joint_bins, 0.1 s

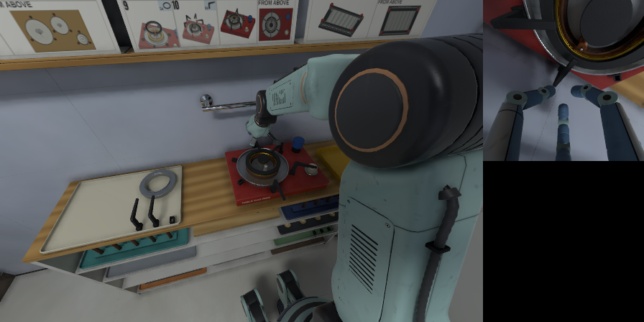R joints 10 9 100 3 27 -92, 572 -96 154, 52 -9 -85, 16 99 -1, 29, tips 0 -23 146, 19 11 146, -20 11 147. Torso joints 151. Base. Head -23 45. Camera 58 178 584, 65 -27 -71, -39 -92 0

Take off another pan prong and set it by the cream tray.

129 128 128 130 128 125 52 128 128 128 128 128 128 128 128 128 128 128 128 128 128 128
